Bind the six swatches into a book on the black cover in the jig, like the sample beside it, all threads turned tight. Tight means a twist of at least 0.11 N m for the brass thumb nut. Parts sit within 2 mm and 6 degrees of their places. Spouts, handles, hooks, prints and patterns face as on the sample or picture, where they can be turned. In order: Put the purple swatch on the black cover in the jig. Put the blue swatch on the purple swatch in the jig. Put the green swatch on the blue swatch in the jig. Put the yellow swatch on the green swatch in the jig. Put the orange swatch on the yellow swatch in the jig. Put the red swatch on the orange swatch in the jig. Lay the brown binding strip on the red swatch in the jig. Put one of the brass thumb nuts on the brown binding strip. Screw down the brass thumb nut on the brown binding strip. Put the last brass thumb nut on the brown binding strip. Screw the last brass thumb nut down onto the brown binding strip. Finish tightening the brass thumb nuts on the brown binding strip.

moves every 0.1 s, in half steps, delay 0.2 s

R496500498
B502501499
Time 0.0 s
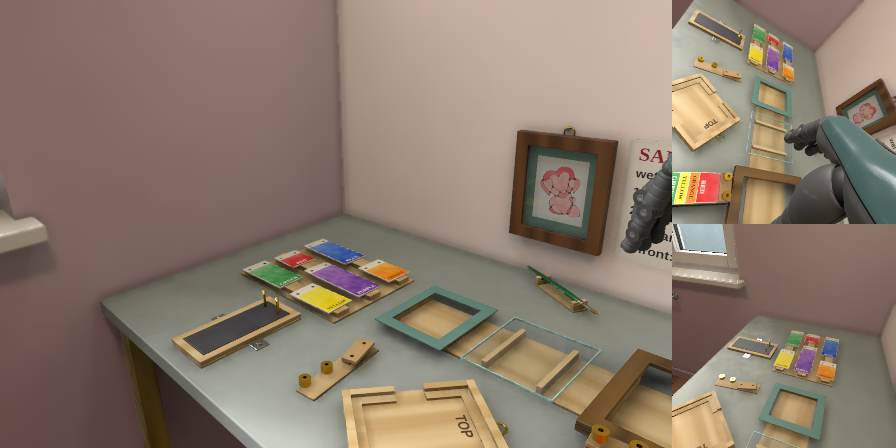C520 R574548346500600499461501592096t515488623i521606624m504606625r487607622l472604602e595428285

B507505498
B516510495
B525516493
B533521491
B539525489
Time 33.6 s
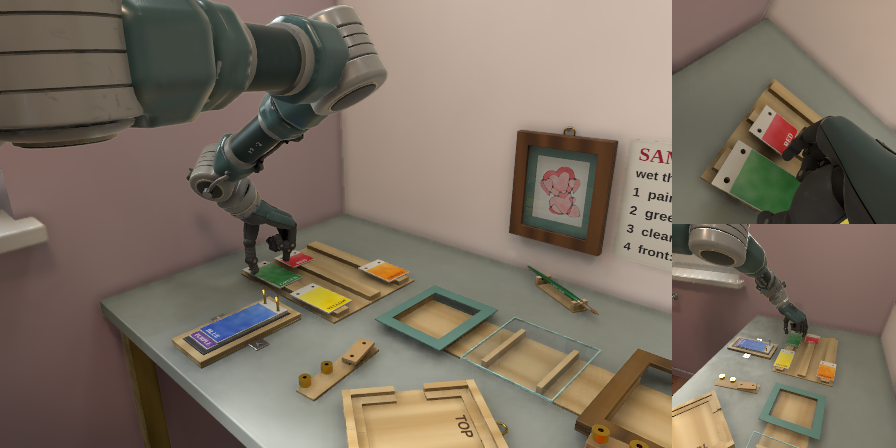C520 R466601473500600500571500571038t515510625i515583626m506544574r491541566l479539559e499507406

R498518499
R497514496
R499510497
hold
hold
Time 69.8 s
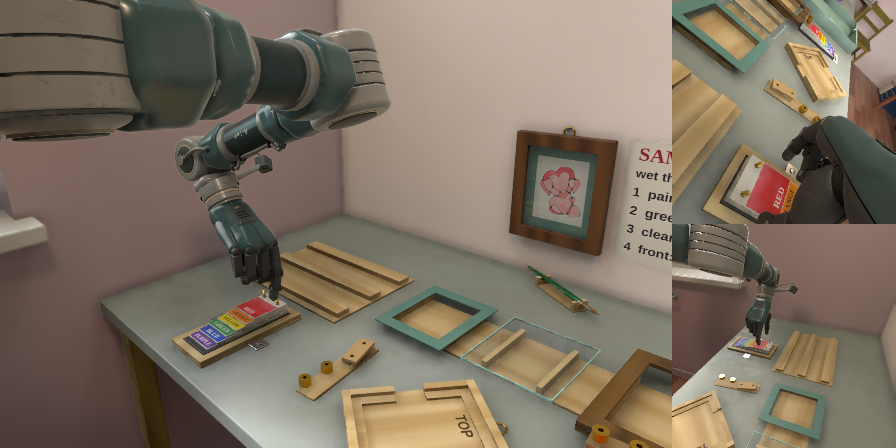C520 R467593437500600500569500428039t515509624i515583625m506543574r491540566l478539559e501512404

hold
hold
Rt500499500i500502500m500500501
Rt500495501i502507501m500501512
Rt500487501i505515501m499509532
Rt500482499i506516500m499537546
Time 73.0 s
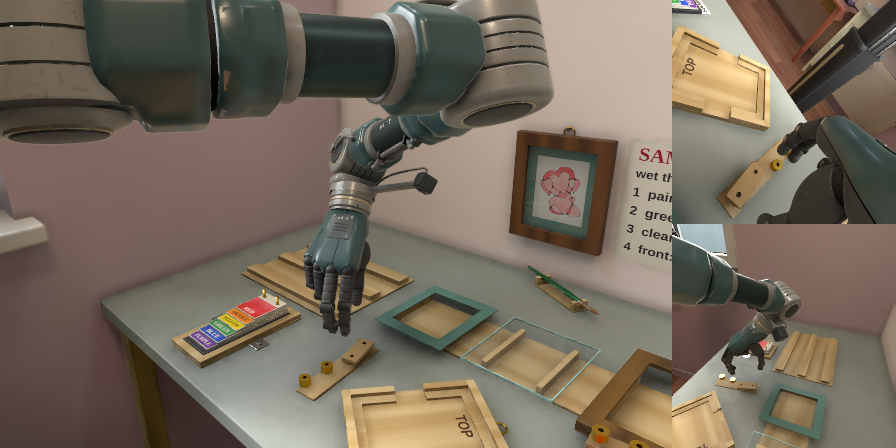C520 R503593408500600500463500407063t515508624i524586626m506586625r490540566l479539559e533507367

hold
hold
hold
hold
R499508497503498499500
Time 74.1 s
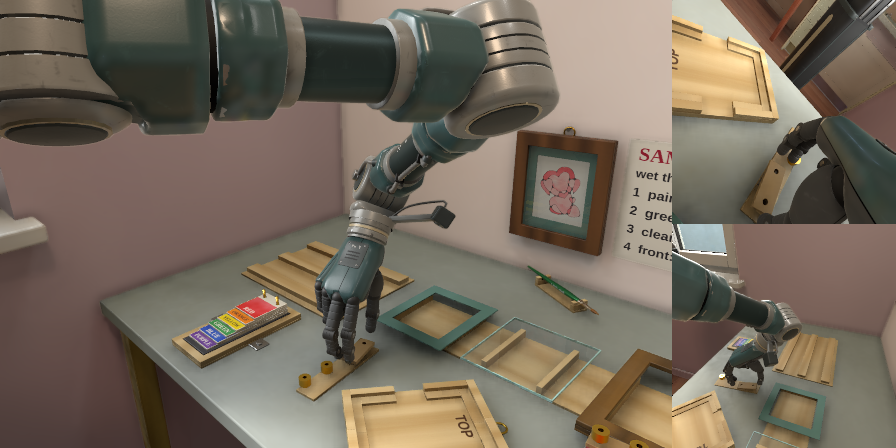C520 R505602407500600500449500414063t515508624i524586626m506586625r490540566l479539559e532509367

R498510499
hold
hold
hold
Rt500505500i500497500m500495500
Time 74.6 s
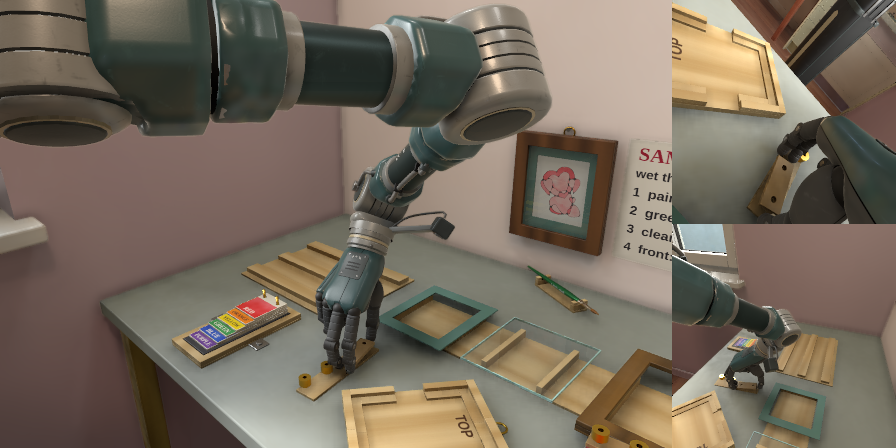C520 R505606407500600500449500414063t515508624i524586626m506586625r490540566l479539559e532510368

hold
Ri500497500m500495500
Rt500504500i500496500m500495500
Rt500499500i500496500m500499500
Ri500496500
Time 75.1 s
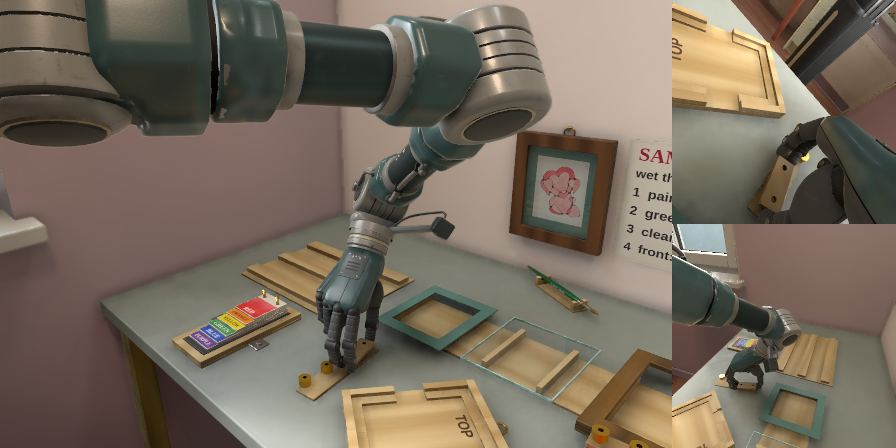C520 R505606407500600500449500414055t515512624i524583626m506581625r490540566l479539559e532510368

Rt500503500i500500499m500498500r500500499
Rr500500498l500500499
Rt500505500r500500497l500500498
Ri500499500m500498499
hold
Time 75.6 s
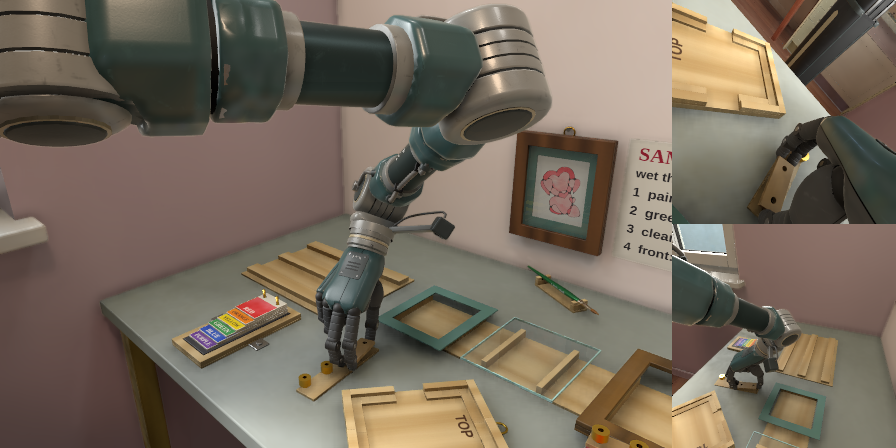C520 R505606407500600500449500414054t515512625i524581625m506580626r490540565l479539559e532510368

Rl500500499
hold
R499496497
R499484497
R496466498500498500500
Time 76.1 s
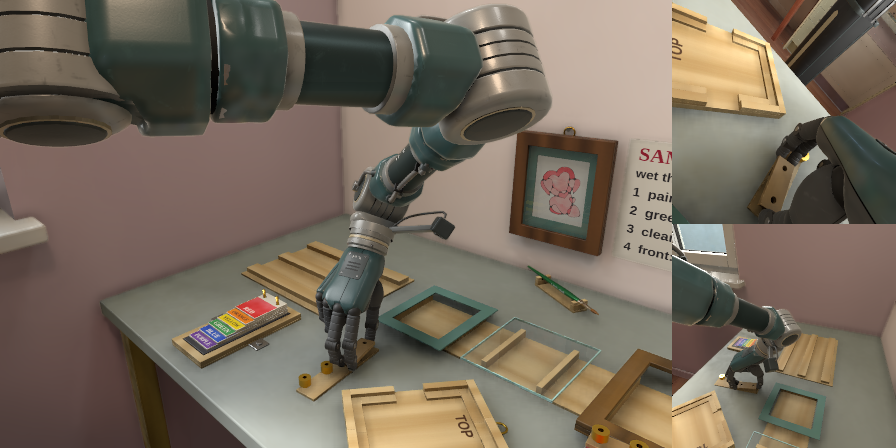C520 R505606407500600500449500414054t515512625i524581625m506580625r490540563l478539557e532510368

R494448499500484500500
R489438504500470500500
R480440515500460500500
R470450525500458500500e486494533
R458464535500458500500
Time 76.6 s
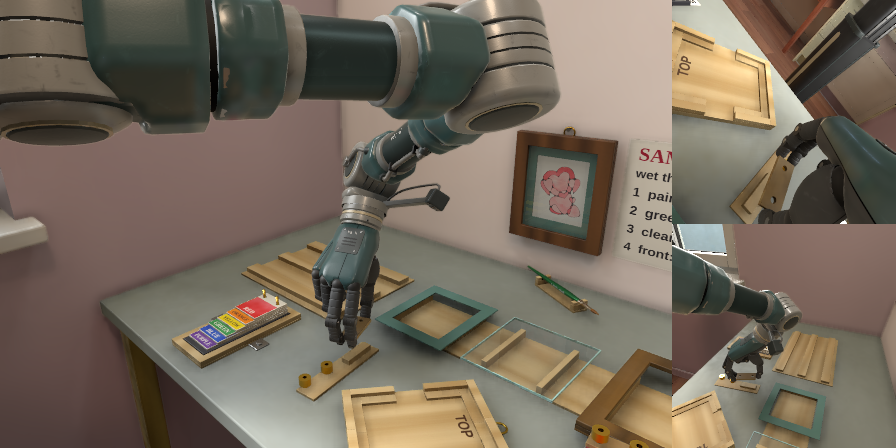C520 R504595407500600500461500408054t515512625i524581625m506580625r490540563l478539557e533508366

R453478542501460498500
R449490544501460498500
R449496544500460500500
R448498543500460500500
R448498543500460500500
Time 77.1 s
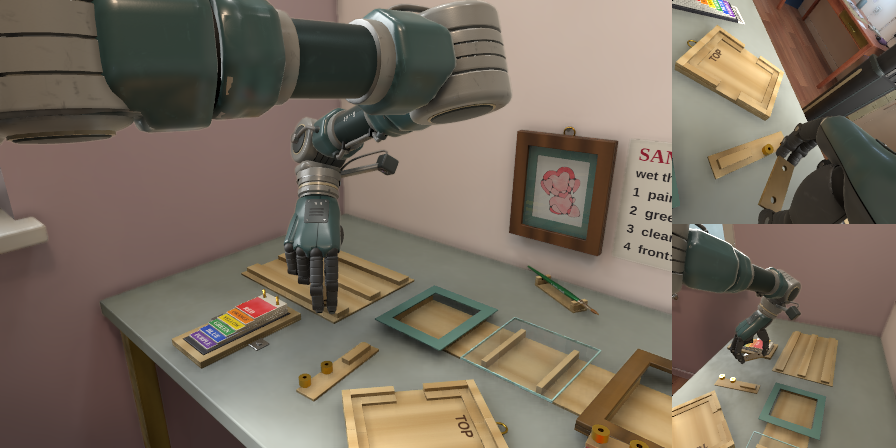C520 R493589418500600500497500400054t515512625i524581625m506580625r490540563l478539557e527508378

R448498543503460499500
R449500544503460499500
R449502544500458500500
R449504544500458500500
R451512541500460500500e445502544
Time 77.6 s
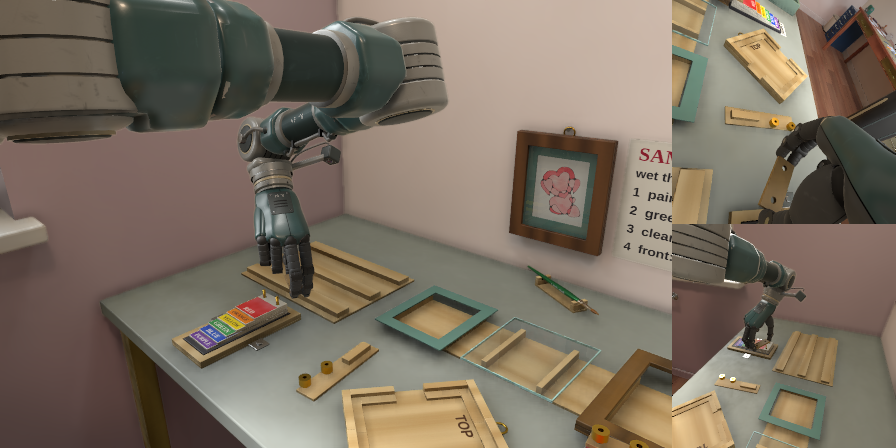C520 R481589430500600500532500405054t515512625i524581625m506580625r490540563l478539557e515510392

R457522537503460499500
R469532527503460499500
R480534515502462501500
R491524505500476500500
hold
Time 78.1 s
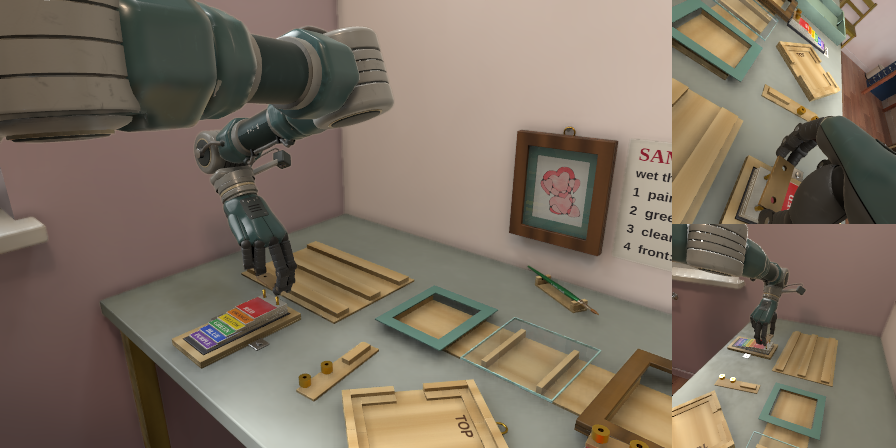C520 R471594440500600500563500422054t515512625i524581625m506580625r490540563l478539557e502512403

hold
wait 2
R500500500502498501500
R500502500502496501500
R500504500500496500500
R499506497
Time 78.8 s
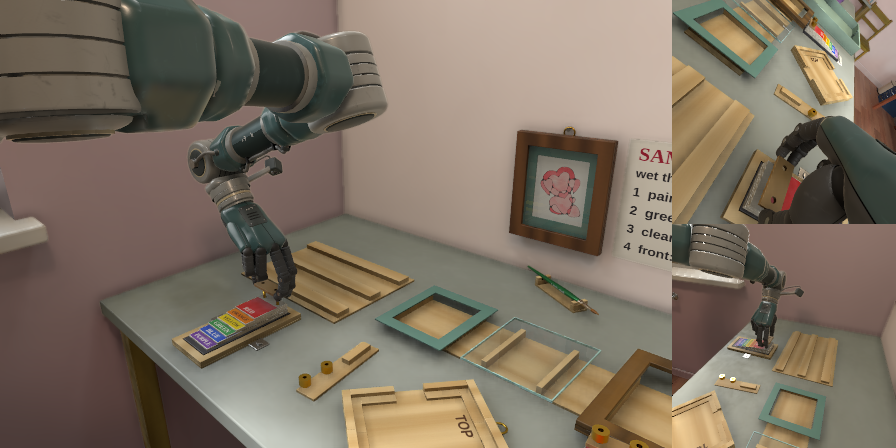C520 R470597440500600500569500427054t515512625i524581625m506580625r490540563l478539557e500514404

R497506496
R498506495
R497512496
R499516497
R498512499
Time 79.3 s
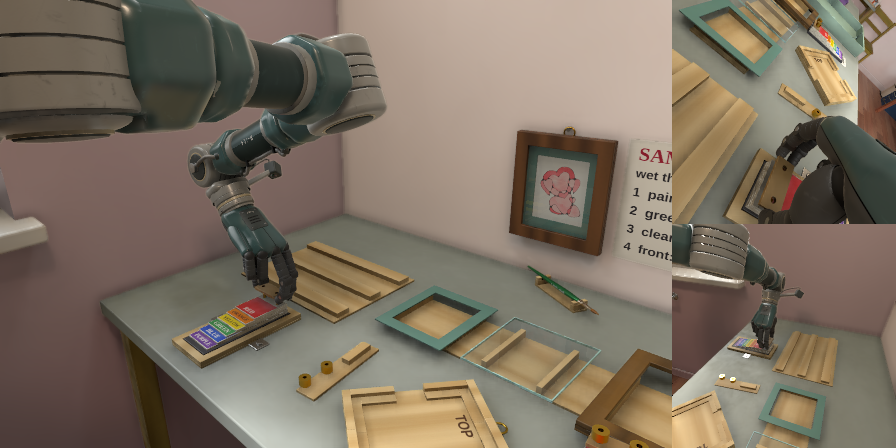C520 R470598440500600500570500429054t515512625i524581625m506580625r490540563l478539557e500514404

hold
hold
hold
Rt500502500m500499500
Rt500501500i500500501m500499500
Rt500499500i500501500m500501500
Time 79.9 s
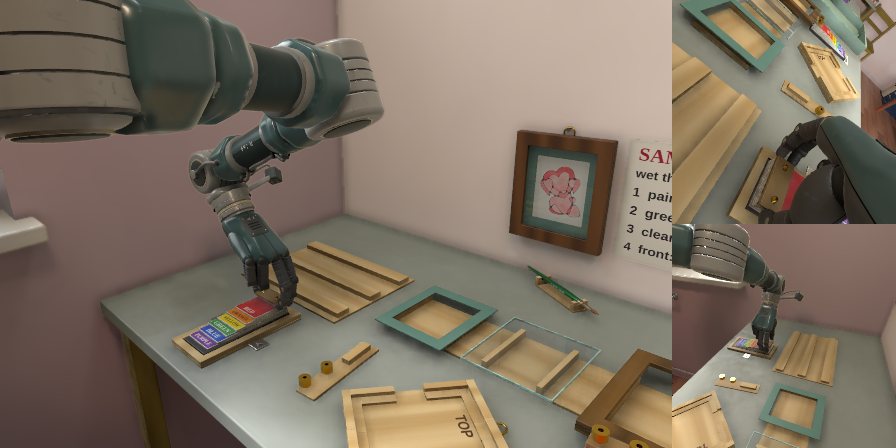C520 R470601441500600500570500429054t515512625i524581625m506580625r490540563l478539557e499515404

Rt500498500i500502500m500502500
Rt500498500m500502500
hold
R499490497i500501500m500502500r500500501l500500501
R499472497r500500502l500500502
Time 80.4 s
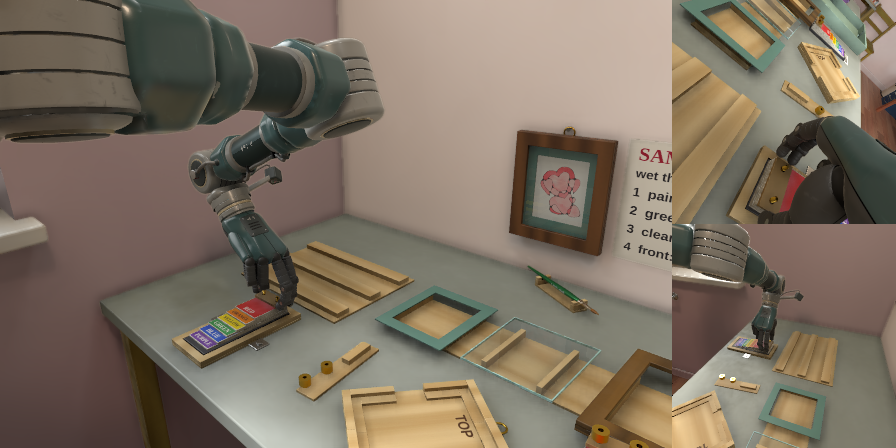C520 R470601441500600500570500429057t515510625i524583625m506582625r490540563l478539557e499515404

R503452484500494500500t500506500i500494500m500494500r500500503l501500503
R512440461500484500500t500511500i500488500m500488500
R522448433501474498500t500512500i500488500m500488500
R530470408501470498500t500511500i500489500m500489500
R536490391500470500500t500505500i500495500m500495500
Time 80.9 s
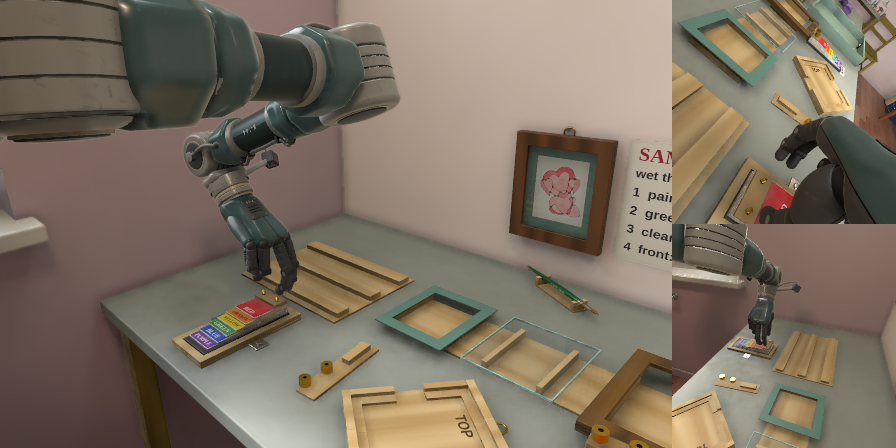C520 R472591436500600500575500434043t515517625i524575625m506575625r490540566l479539560e504511402

R537498387500472500500t500504500i500496500m500496500
R536502386498472499500
R535504388498472499500t501506498i499496499m500496499r500500498l500500499e554490435
R534518394498472499500t500502500i499500500m500499500r500500499l500499500
R530538408501472498500i500501500m500501500r500500501l500499500
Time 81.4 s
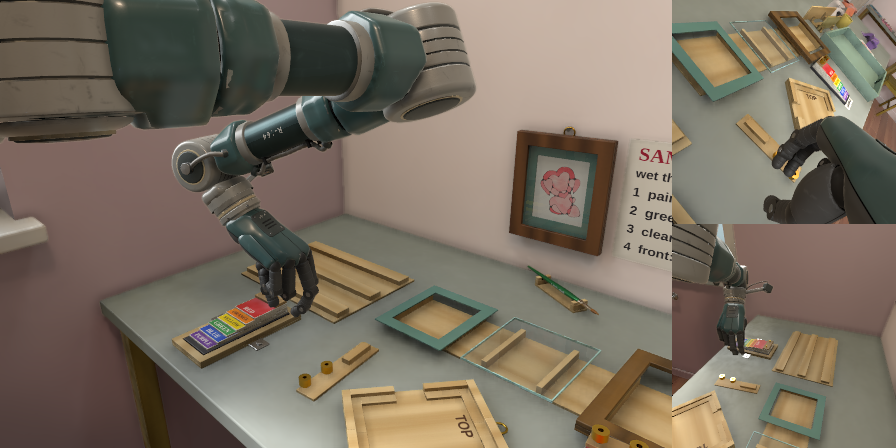C520 R481589409500600500590500455026t515525625i524566625m506567625r490540566l479539560e520508387

R521554430501472498500r500500501l500500501
R512556461498472499500m500501500
R503542486498476499500
hold
hold
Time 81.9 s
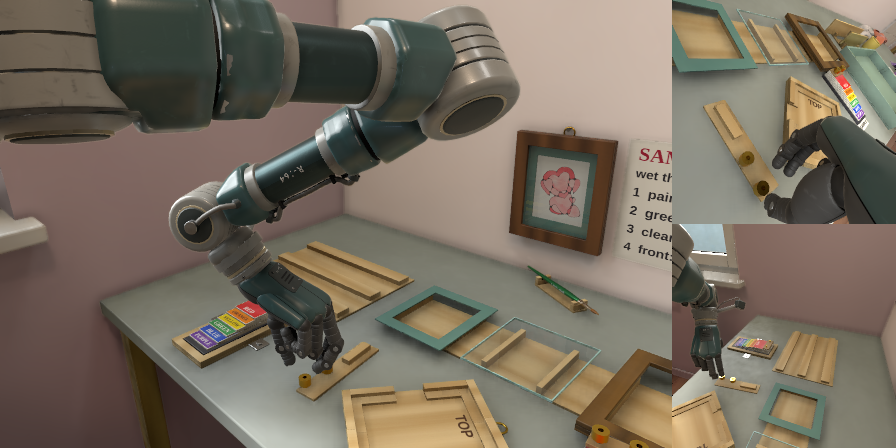C520 R487599392500600500598500479025t515527625i524567625m506567625r490540566l478539560e527510377

hold
hold
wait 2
R498500499
R499500502
hold
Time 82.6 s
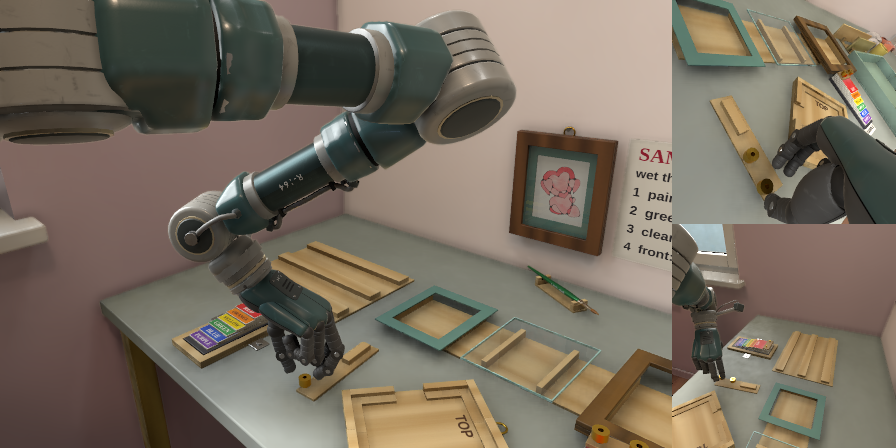C520 R486601392500600500598500482025t515527625i524567625m506567625r490540566l478539560e527511378

hold
hold
R496508498
R496518500
R495522502
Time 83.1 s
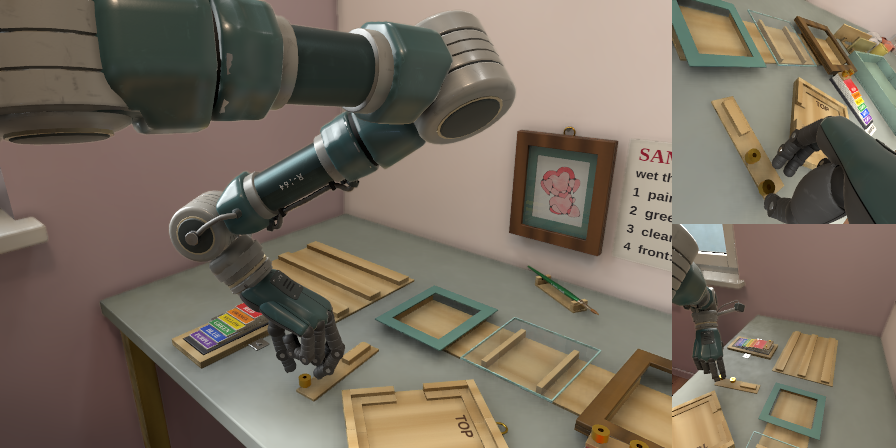C520 R487601392500600500598500482025t515527625i524567625m506567625r490540566l478539560e526511378

R496520500
R498514499
R499510497
hold
hold
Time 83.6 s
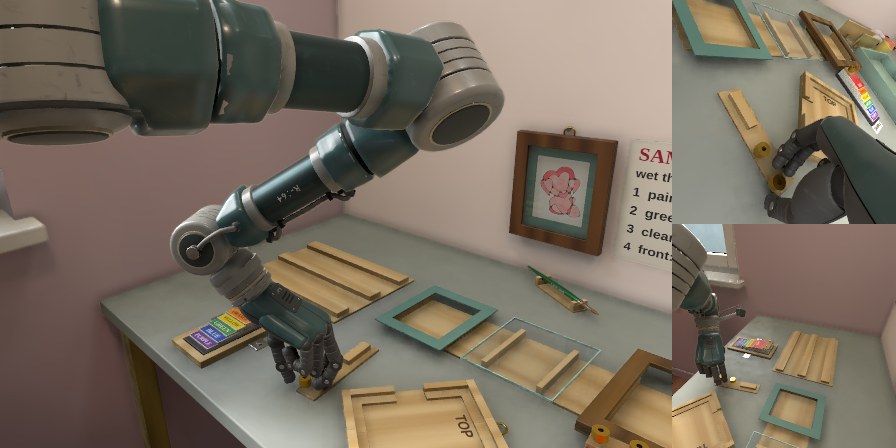C520 R486606393500600500598500482025t515527625i524567625m506567625r490540566l478539560e525513380

hold
Rt500506500i500495500m500495500
hold
Rt500506500i500495500m500495500
Rt500506500i500495500m500495500
Rt500505500i500495500m500495500
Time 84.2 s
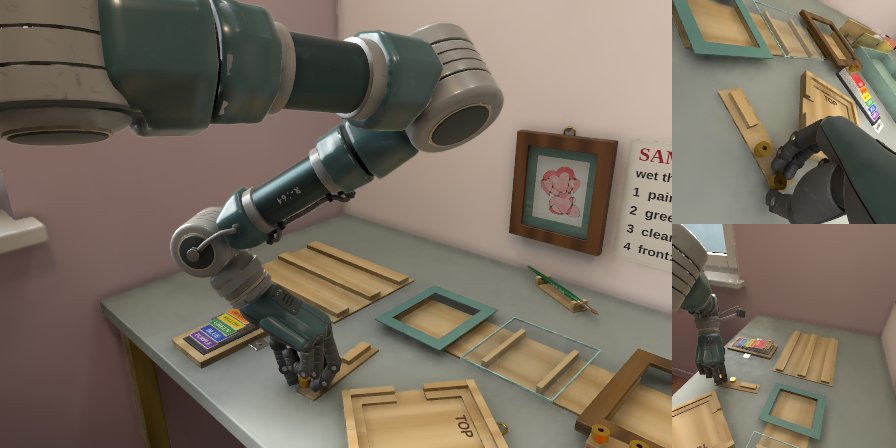C520 R486606392500600500598500482016t515532625i524563625m506562625r490540566l478539560e524513380

Ri500494500m500495500
Rt500503499i500498499m500499499
Rt501508497i499497498m500498498r500500498l500500498
Ri499498499r500500497l501500497
Rm500497499r500500497
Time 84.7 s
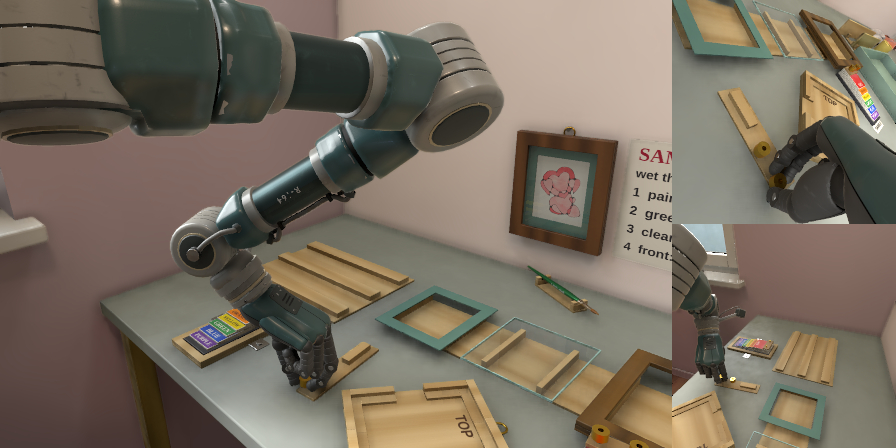C520 R486606392500600500598500482010t515534625i524559626m506559626r490540566l478539560e525513380

Rr500500497l501500497
hold
hold
Rt500506499i499496499m500496499r500501498l500501499
hold
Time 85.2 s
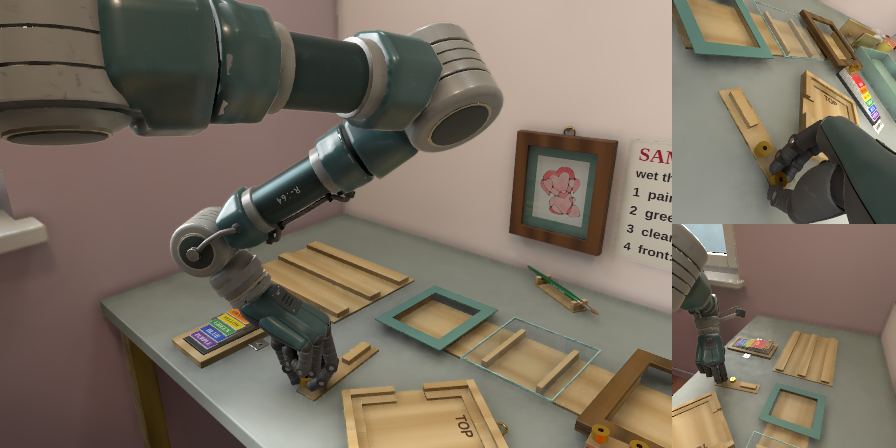C520 R486606393500600500598500482009t515536624i524560626m506559625r490540562l479539556e524513380

R499500497
hold
hold
R499484497i500498499m500498499l500500499
R499464497500498500500t500506498
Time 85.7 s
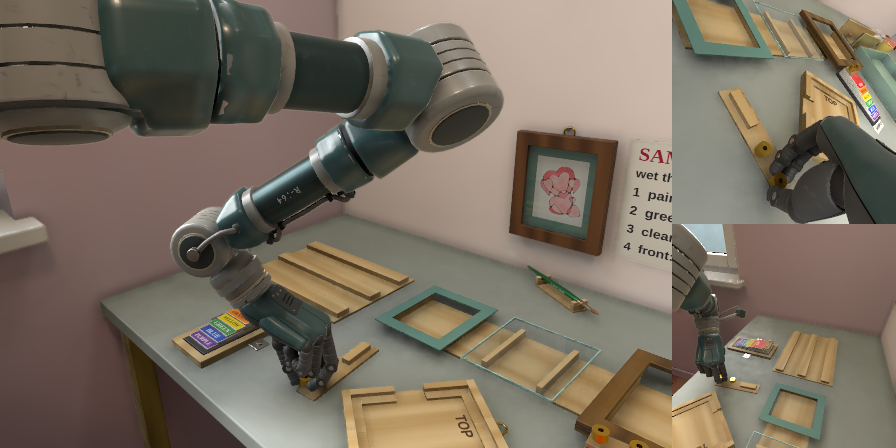C520 R486606393500600500598500482009t515535625i524559626m506559626r490541560l479540555e525513380

R496442503502484501500l501500500
R494430513502468501500r500500501l500500501
R486434533500460500500
R477448556500458500500l500500501e496476507
R469470572500458500500t500505499
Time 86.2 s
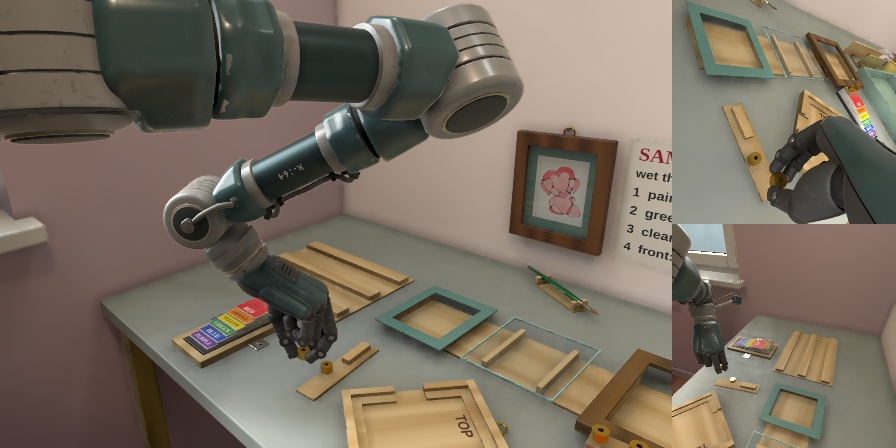C520 R485594394500600500600500496009t515535625i524560626m506559626r490541561l479540555e528509376

R469484576501458498500
R469494578501460498500
R469498576502460501500
R469498578502458501500
R469498578502458501500
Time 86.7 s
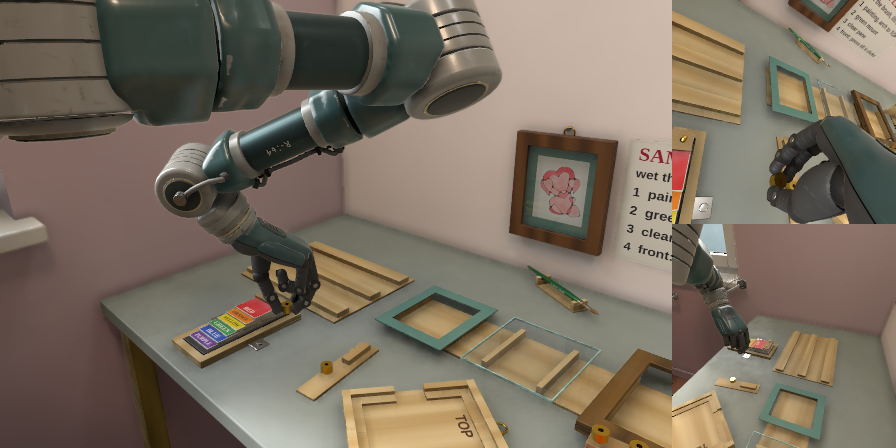C520 R478589413500600499595500532009t515535625i524560625m506559626r490541561l478540555e525506381

R469498578502458501500e482490523
R469500576502460501500e486488520
R471504577502458501500r500500501e484492519
R471510573502458501500
R477520556502458501500
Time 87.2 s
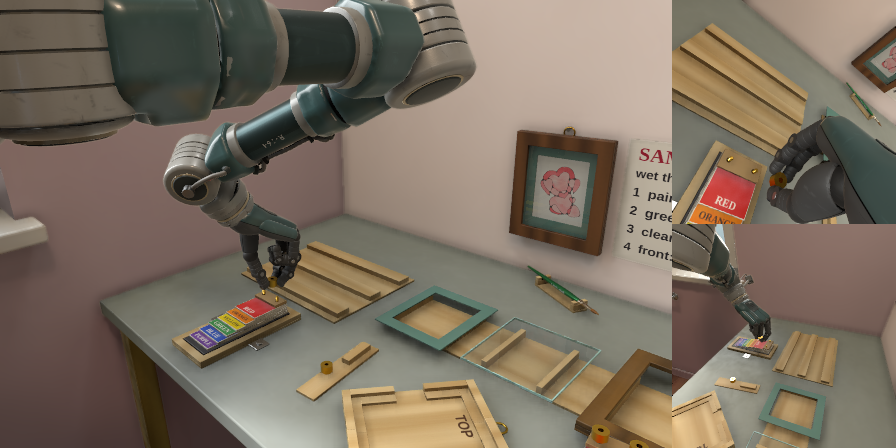C520 R471589434500600500577500564009t515535625i524560625m506559626r490541561l478540555e520504388

R486526533502462501500
R494520513502476501500
hold
hold
hold
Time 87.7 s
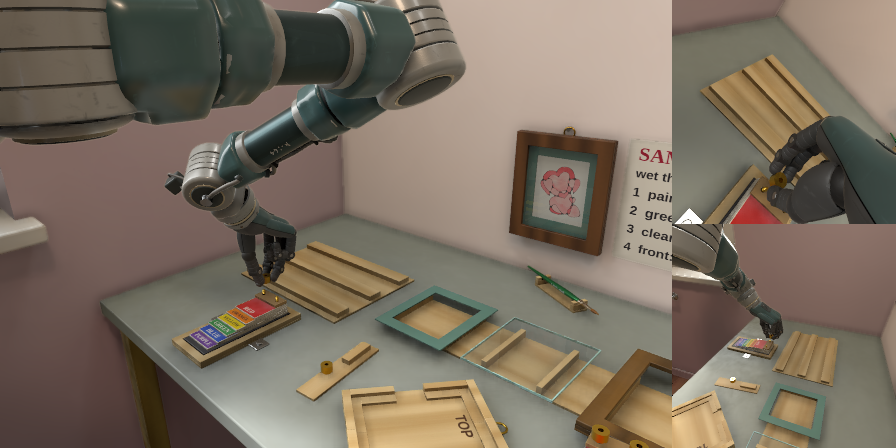C520 R467594444500600500555500583009t515535625i524560625m506559626r490541562l478540556e518504390

R493504492
R487508489
R489510490
R495508496
R501506498
R503504499
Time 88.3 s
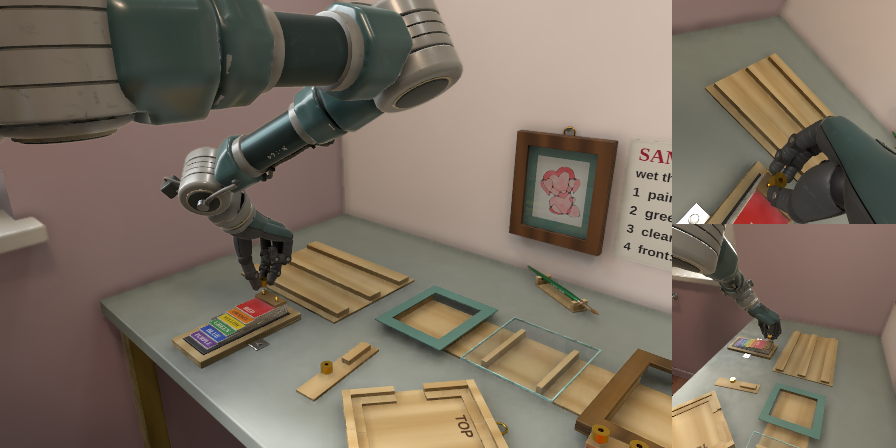C520 R466595443500600500555500583009t515535625i524560625m506559626r490541562l478540556e517505391

R501504498
R499504497
R497504496
R496504498
hold
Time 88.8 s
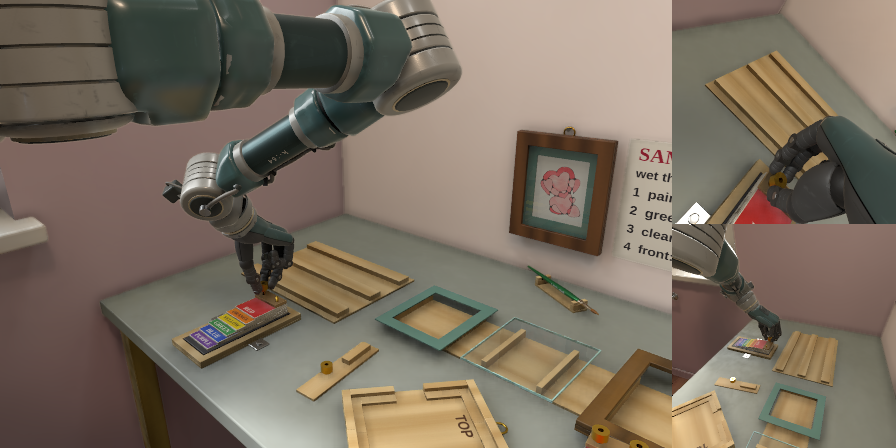C520 R466597443499600500555500583009t515535625i524560625m506559626r490541562l478540556e517506391

hold
hold
R497498496500542500500t500507498i499497499m500496498r500500499
R497498496498586499500t500508498m500495498r500501498l500500499
R496498500498610499500l500501498e435522555
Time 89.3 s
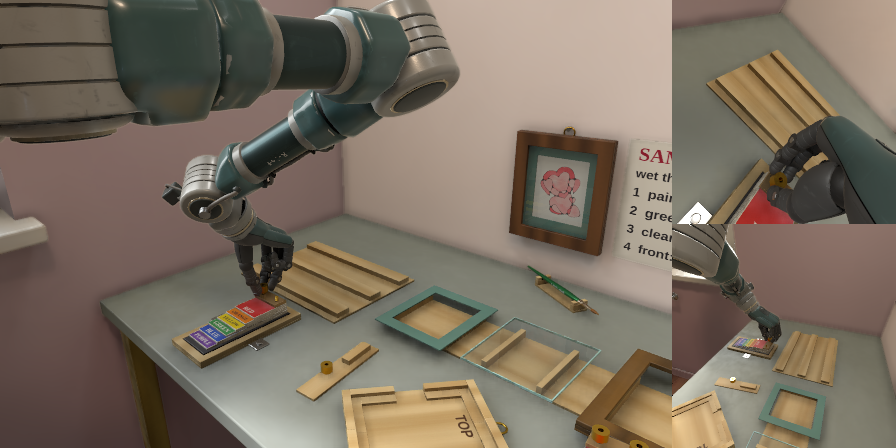C520 R466598443500600500555500583009t515535625i524559625m506559626r490541562l478540556e517506391

R496498503498612499500r500501498
R497498501498612499500r499501498
R500498500498612499500
R501498498498614499500
R501498498498612499500
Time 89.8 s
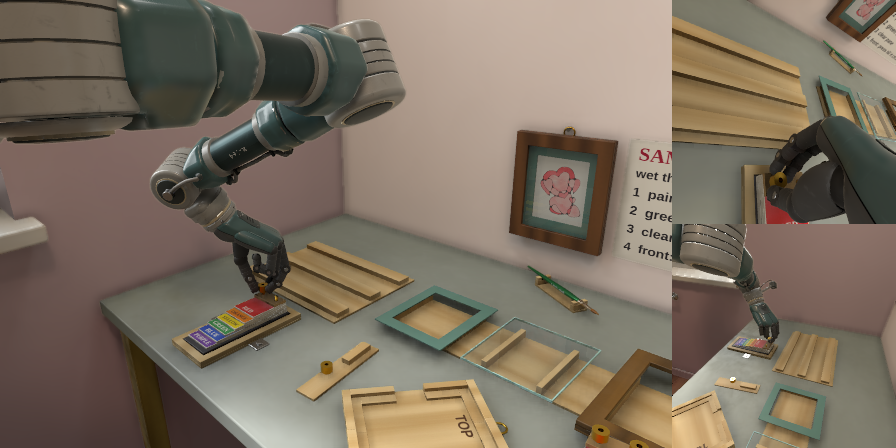C520 R466598444500600500599500513009t515535625i524559625m507559625r490542559l478541554e503512402

R501498498499612502500
R501498498499610502500
R503498499497610501500
R503498499498610499500e504512493
R501498498498610499500
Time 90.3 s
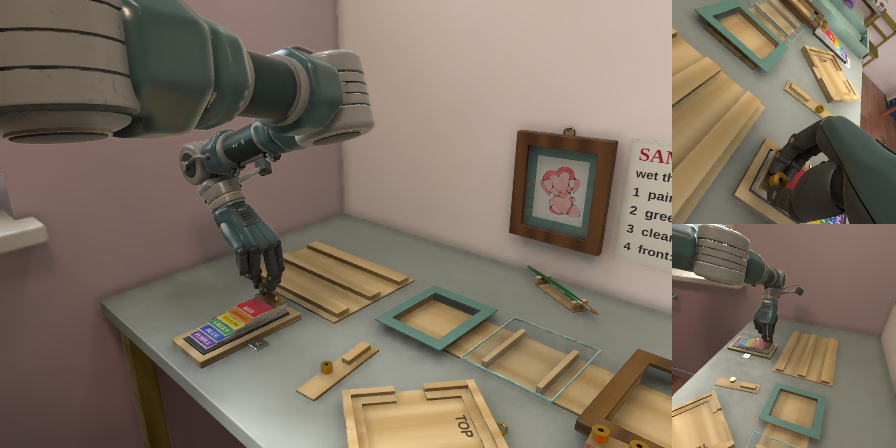C520 R467598444500600500566500425009t515536625i524559625m507559625r490542559l478541554e497519405

R502498496500610500500
R503498495500610500500
R503496495500612500500
R502496496499612502500
R502498496499610502500
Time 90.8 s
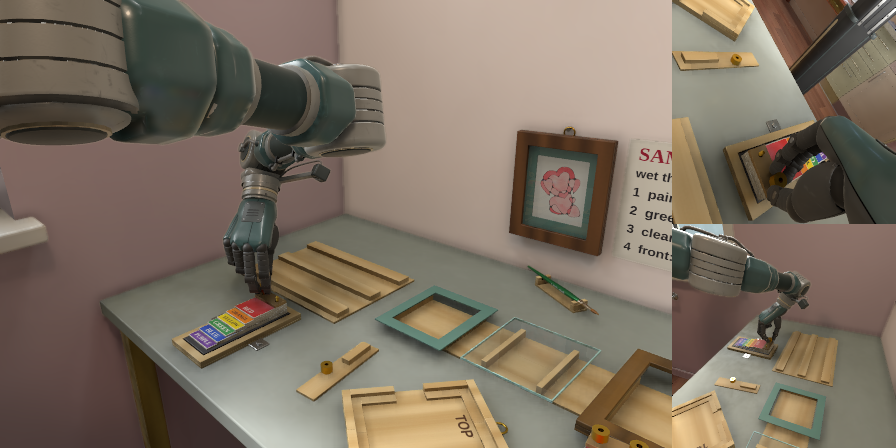C520 R468598444500600500475500403009t515536625i524559625m507559625r490542559l478541554e502522401

R500498496500610500500
R498498495500610500500
R499498493500610500500
R498498495500604500500
R498498495502568501500
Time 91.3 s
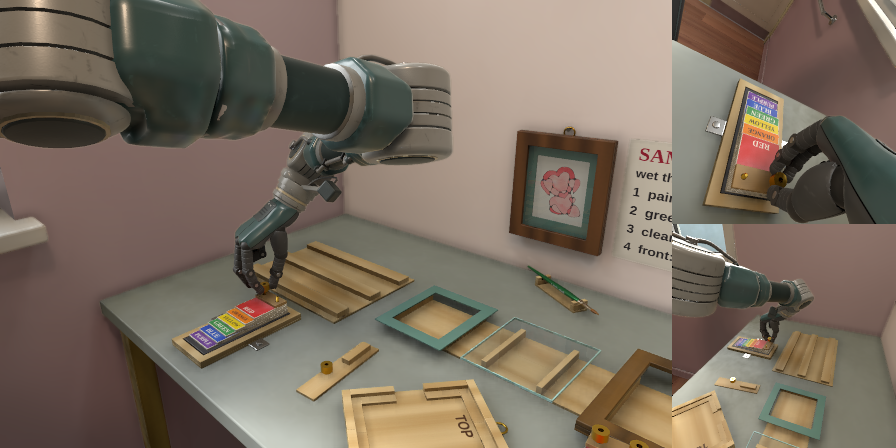C520 R468598443501600499406500466009t515536625i524559625m507559625r490542559l478541554e519520386

hold
R497498496502504501500
hold
R497498496
Rt500504499i500499500m500498499
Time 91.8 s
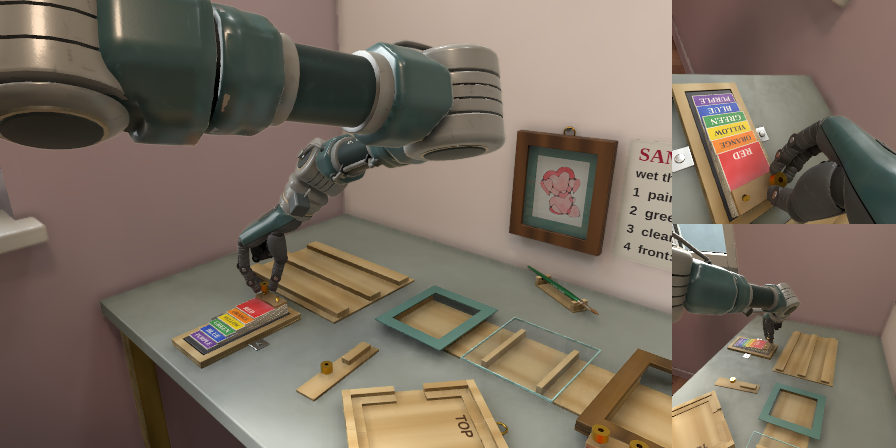C520 R468598443500600500401500515009t515536625i524559625m507559625r490542559l478541554e526517376

Rt500501500i500499500m500499500
Rt500499500i500501500m500501500
Rt500498500i500502500m500502500
Rt500498500i500503500m500503500
Rt500497500i500503500m500503500
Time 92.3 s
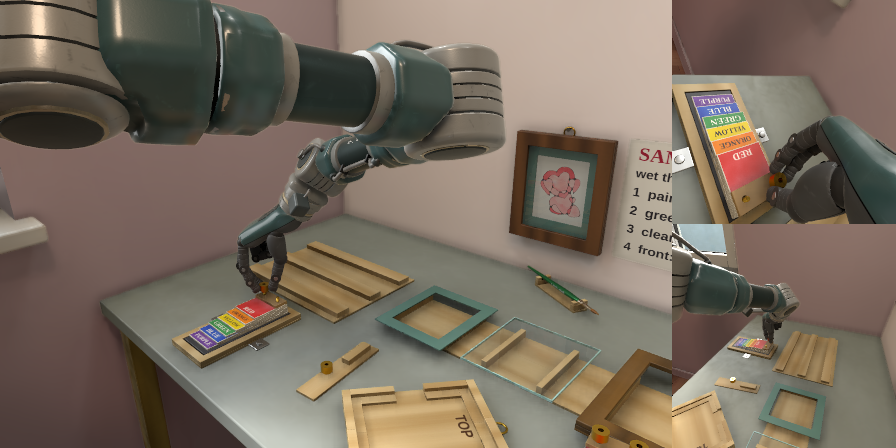C520 R467598442500600500401500515011t515534625i524560626m507560626r490542559l478541554e526517376

Rt500495500i500505500m500504500r500500502l500500502
Ri500502500
Rt500498499m500501500r501497504l501498503
Rr500498504l501498503
Rl501499503
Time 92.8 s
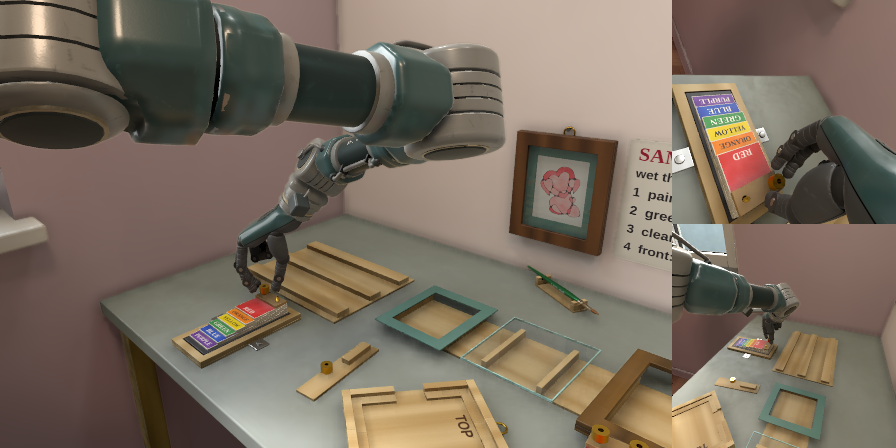C520 R467598442500600500401500515021t515529625i524565626m507565626r490542561l478541555e526517376

Rr500500502
Rr500500502l500500502
R499496497
R499496497500476500500
R496496498501436498500e467514544
R493496501503402499500
